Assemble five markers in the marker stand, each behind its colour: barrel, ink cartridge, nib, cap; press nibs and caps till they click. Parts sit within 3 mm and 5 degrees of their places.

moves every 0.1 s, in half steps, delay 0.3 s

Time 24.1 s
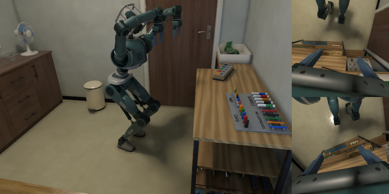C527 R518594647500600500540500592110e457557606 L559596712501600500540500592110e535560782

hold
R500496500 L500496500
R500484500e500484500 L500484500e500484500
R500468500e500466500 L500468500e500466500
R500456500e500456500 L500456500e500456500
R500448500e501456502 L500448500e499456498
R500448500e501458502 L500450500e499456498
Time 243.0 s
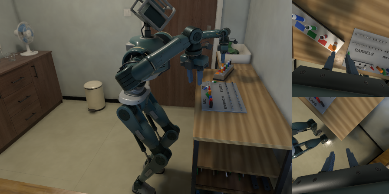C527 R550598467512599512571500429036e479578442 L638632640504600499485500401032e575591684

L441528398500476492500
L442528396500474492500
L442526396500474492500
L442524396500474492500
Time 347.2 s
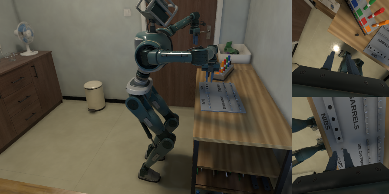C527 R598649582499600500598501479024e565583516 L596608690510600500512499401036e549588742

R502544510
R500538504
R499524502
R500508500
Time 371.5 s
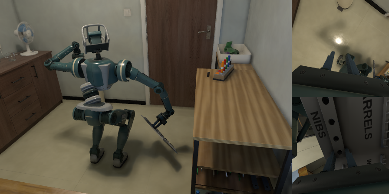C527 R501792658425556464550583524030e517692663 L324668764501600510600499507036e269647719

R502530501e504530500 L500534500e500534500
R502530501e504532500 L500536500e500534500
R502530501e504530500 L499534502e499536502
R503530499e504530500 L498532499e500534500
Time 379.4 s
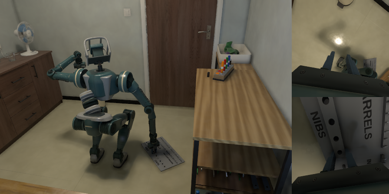C527 R500869659499600500590501544031e494739658 L324691764500600510600499506036e269671720

hold
R500502500
hold
hold
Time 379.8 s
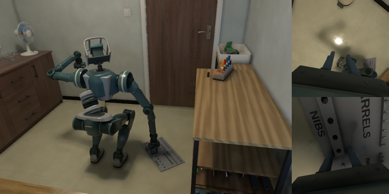C527 R500869658500600499590500544046e492740656 L324691764501600510600499506036e269671720

hold
R497488507
R495476507
R498470499500500500500
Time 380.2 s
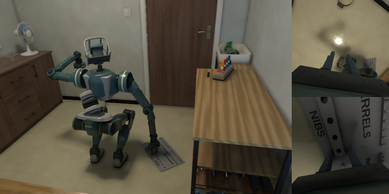C527 R501870658500600499590500544046e491740656 L324691764501600510600499506036e269671720

R490470509e536470552
R483468528e528470562
R474478550e508480569
R467492569e487492568
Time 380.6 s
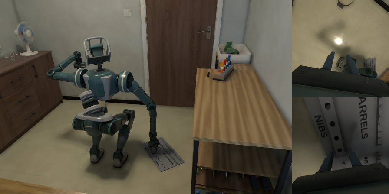C527 R499865660500600500590500544046e498735664 L324691764500600510600499506036e269671720

R462500577e478500564
R459500579e473500560
R459500579e471500553
R461500579e472500545
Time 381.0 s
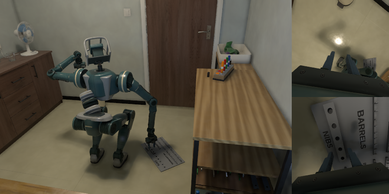C527 R494861672500600500590500544046e500731677 L324691764501600510600499506036e269671720

R466500573e472502539
R469500563e475502531
R479500537e485502518
R492500516e495502507
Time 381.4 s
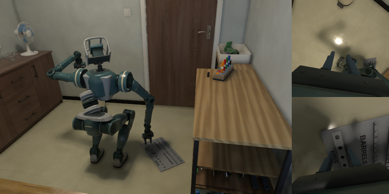C527 R485861690500600500590500544046e493731691 L324691764501600510600499506036e269671720

hold
hold
R501500498
hold
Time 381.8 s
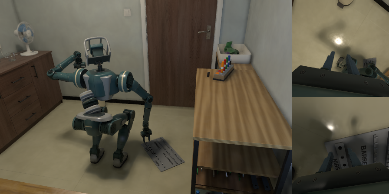C527 R482861695500600499590500544046e491731693 L324691764500600510600499506036e269671720

R501502496500502500500
R502502494500506500500
R504502491500508500500
R506502490500510500500
R509504486501514498500
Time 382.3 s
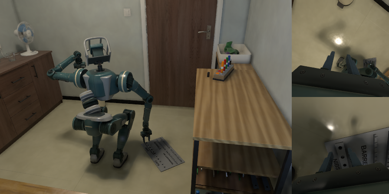C527 R482861695500600500590500543046e491732693 L324691764501600510600499506036e269671720

R512504485501516498500
R513506483503518499500e514506465
R513504488504520500500e515506461
R511504489504522500500e512506464
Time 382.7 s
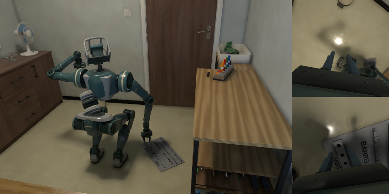C527 R484862692501600500594499535046e492732690 L324691764501600510600499506036e269671720

R503506499506524500500e506508468
R492506510507524503500
R481506521510524506500
R471506530514526508500
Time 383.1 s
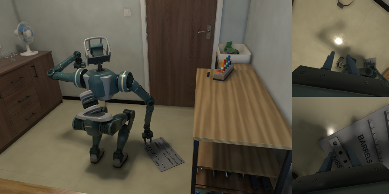C527 R486863690501600503598498518046e495734681 L324691764501600510600499506036e269671720

R470506533514528508500
R472502539514528508500
R473500541515530510500
R472498545518530513500
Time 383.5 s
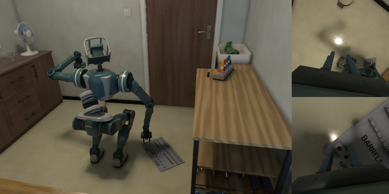C527 R481864695498599511600502501046e494736677 L324691764501600510600499506036e269671720

R467492552521530517500e484514468
R461484558523526519500e487512473
R456478558523522524500e488510476
R460476553521518523500e488508476
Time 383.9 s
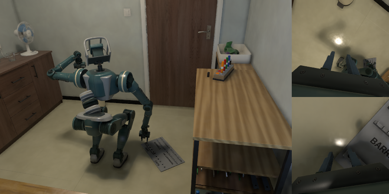C527 R474864705493596526596513477046e490740670 L324691764501600510600499506036e269671720

R467474547517516524500
R471472542515514523500
R474472535513510522500
R473474526507504520500e491506479
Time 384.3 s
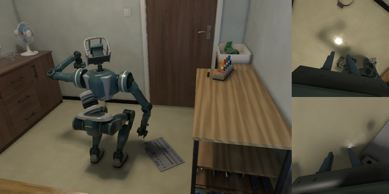C527 R467860716483590540589531467046e489741666 L324691764501600510600499506036e269671720

R473476520504498519500e491504484
R467476513500492517500e493504484
R470480506497488514500e497502490
R475484499495486509500e500500494
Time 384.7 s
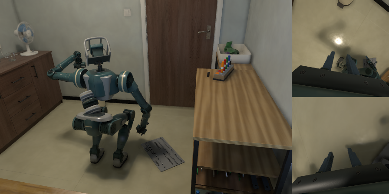C527 R461854723473583548581546465046e487742662 L324691764501600510600499506036e269671720

R483488494492486505500e500500494
R491492490489488502500e500500494
R499496487488490498500e502500494
R506500485487490495500e501498496
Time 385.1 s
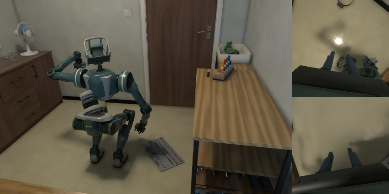C527 R455850724461582543579553471046e486743660 L324691764501600510600499506036e269671720

R514502486486492491500e501500496
R519504484488490487500e501500496
R528508477489486483500e503498497
R535512471489480479500e505496498
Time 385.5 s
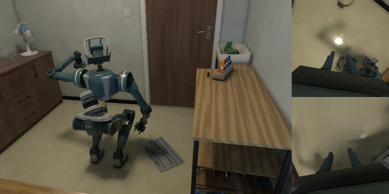C527 R455849721460586532583549472046e487743659 L324691764501600510600499506036e269671720

R538516463490472475500e507496498
R542520456491464473500e509496499
R546520451494456472500
R546520451494450472500
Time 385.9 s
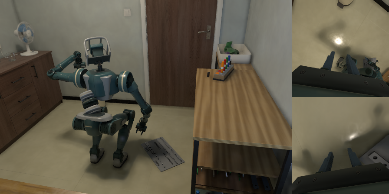C527 R462851716469593520591535479046e487742658 L324691764501600510600499506036e269671720

R546518453493450474500
R546514458494454476500
R542510463495460481500
R533508470495466485500
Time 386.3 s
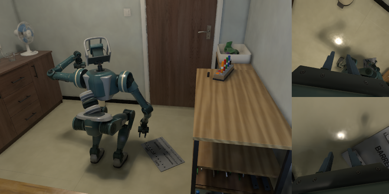C527 R471856705485599507598514511046e490741658 L324691764501600510600499506036e269671720

R526506476494474487500
R519504484497482492500
R512502492497490497500
R505500498499496497500
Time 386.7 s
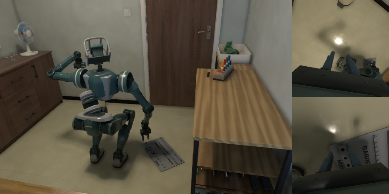C527 R480858697498600500592501540046e492740658 L324691764501600510600499506036e269671720

hold
hold
hold
R498518499
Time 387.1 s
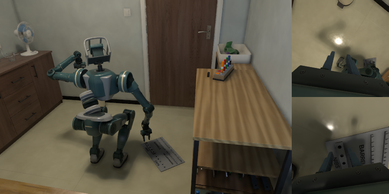C527 R482858696501600499590500544046e492739658 L324691764501600510600499506036e269671720

R496534499501500503500
R496538500
R499534502
R498530499
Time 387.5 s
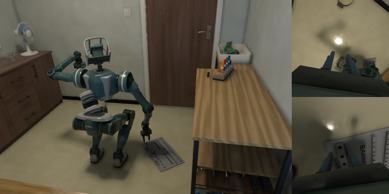C527 R481861696500600499590500544046e491740659 L324691764501600510600499506036e269671720

R500522500
R500520500
R500518500
hold
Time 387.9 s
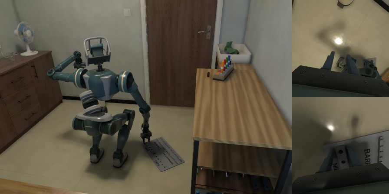C527 R481868696499600500590501544046e484744665 L324691764501600510600499506036e269671720

hold
R500500500
hold
hold
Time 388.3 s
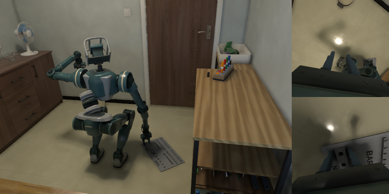C527 R481870696499600500590501544046e479746669 L324691764501600510600499506036e269671720

R500500500500500500460
R500500500500500500460
R500500500500500500460
hold
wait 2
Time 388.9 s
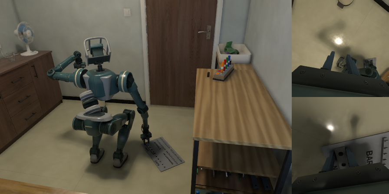C527 R481870696500600500590500544031e479746669 L324691764501600510600499506036e269671720

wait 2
R499500497500498500500
hold
R500500494500496500500
R504500491500492500500
R506500485500488500500
R510500480500484500500
R512500475498482499500
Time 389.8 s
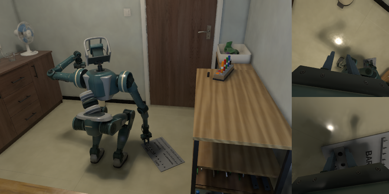C527 R481870696500600500589500545030e479746668 L324691764501600510600499506036e269671720

R517500472496480499500
R518500469496476499500
R522500466496476499500
R523500464496474499500
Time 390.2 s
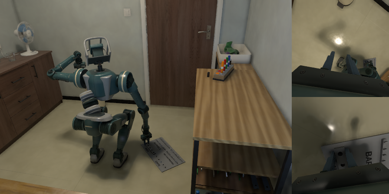C527 R481870694499600502586500551031e481745666 L324691764501600510600499506036e269671720

R499502504500500500500
hold
hold
R498500506502500501500
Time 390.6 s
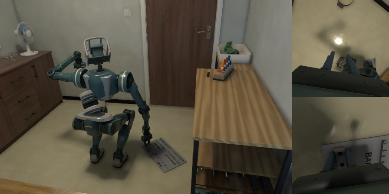C527 R482871691499600501583500556031e482745664 L324691764501600510600499506036e269671720

hold
hold
R497496507500506500500
R498494510500510500500
R497490507
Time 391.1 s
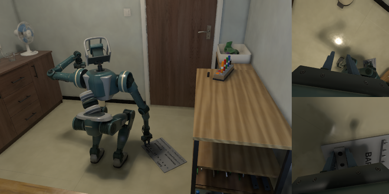C527 R483871691499600501583500555031e481745665 L324691764501600510600499506036e269671720

R499488504
R499490502
hold
hold
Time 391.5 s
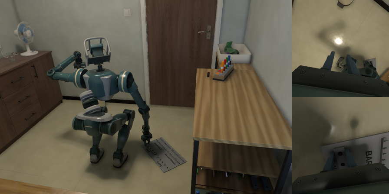C527 R482870692499600501586500551030e483744663 L324691764500600510600499506036e269671720

R500498500
hold
R501498498498494499500
R500498496498492499500
R502498494500490500500
R502498494500488500500
